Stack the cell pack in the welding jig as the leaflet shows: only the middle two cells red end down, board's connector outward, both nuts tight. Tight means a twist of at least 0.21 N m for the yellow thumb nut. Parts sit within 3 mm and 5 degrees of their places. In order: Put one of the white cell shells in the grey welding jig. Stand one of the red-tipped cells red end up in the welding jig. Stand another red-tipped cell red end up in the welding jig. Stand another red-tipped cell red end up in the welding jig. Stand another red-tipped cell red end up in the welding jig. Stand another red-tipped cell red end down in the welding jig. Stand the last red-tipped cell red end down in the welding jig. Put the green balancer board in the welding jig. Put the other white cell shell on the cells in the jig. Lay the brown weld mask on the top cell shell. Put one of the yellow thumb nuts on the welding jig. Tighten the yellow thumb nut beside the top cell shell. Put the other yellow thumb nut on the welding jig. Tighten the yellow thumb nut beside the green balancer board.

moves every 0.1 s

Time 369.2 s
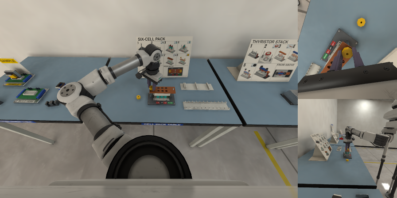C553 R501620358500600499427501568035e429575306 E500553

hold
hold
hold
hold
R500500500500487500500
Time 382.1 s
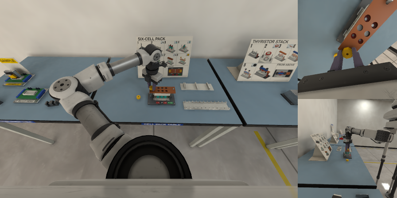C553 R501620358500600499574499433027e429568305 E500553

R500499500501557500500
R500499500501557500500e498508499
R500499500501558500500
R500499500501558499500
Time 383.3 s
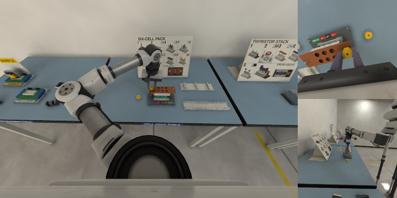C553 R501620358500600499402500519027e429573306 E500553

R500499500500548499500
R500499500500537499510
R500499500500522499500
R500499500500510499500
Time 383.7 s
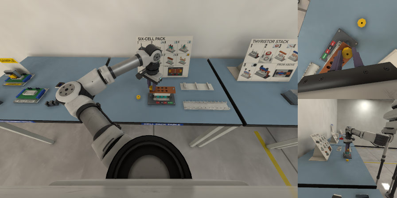C553 R501620358500600500426500567032e429574306 E500553

hold
hold
hold
hold
R500500500500486500500e500503501
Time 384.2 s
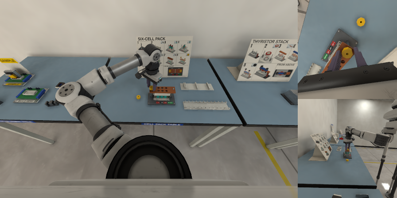C553 R501620358501600500428501569037e429574305 E500553

R500500500500470500500
R500500500500457500500
R500500500499448500500
R500500500499444500500
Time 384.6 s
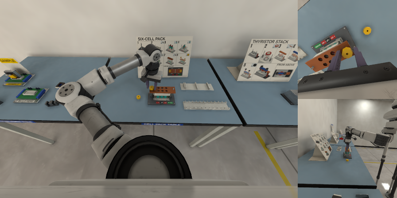C553 R501620358501600499402501519037e429574305 E500553

R500500500500443500500
R500500500500442500500
R500500500500442500500e500498500
R500500500500443500500
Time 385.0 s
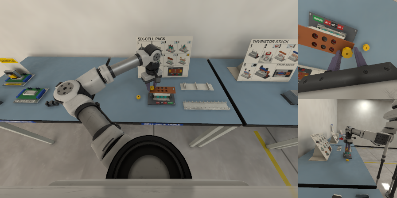C553 R501620358500600499420500440037e429572305 E500553

R500500500500443500500
R500500500500443500500
R500500500500443499500
R500500500500442499500
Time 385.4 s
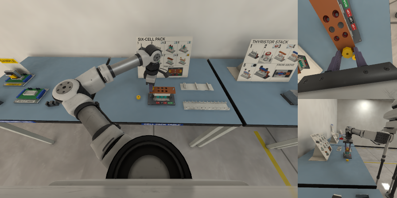C553 R501621358500600500490500400037e428571305 E500553

R500500500499442500500
R500499500499443500500
R500499500500443500500e499498499
R500500500500443500500
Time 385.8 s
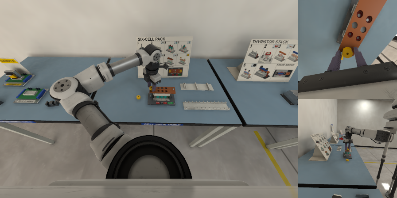C553 R501621358500600499567499426037e428569305 E500553

R500501500500443500500
R500500500500442500500
R500500500500442500500
R500500500500443500500
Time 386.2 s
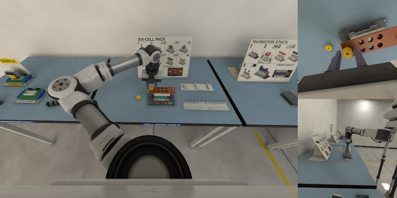C553 R501621358501600499600499500037e428566305 E500553

R500500500500443500500
R500500500500443500500
R500500500500443500500
R500500500500442500500
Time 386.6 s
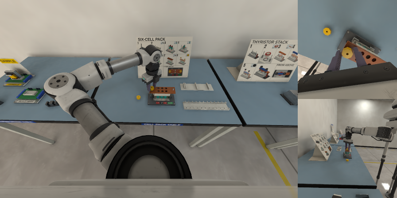C553 R501621358500600500575500566037e429563304 E500553

R500500500500444500500
R500499500500452500500
R500500500500463500500
R500500500500479499500
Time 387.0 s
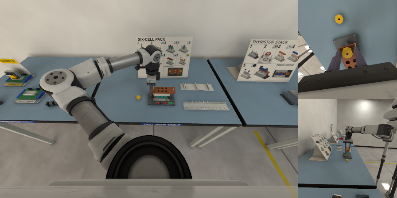C553 R501621358500600500510500600037e429559304 E500553

R500500500500492499500
hold
R500500500499500500463
hold
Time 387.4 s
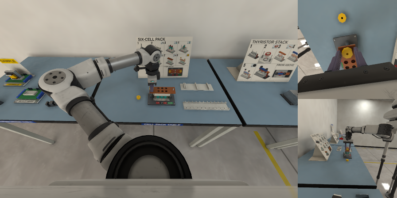C553 R501621358501600499497501600037e429559304 E500553

hold
hold
hold
R500500500
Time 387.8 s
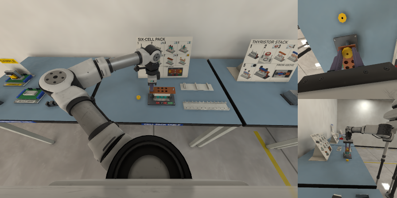C553 R501621358501600499497501600027e429559304 E500553

R500500500501502500500
R500500500501514500500
R500500500500528500500e500507501
R500500500501542500500
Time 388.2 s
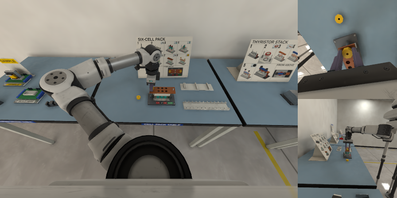C553 R501621358501600499517501599027e429559304 E500553

R500500500501552500500
R500500500501557500500
R500500500501557500500e499510501
R500500500501557500500
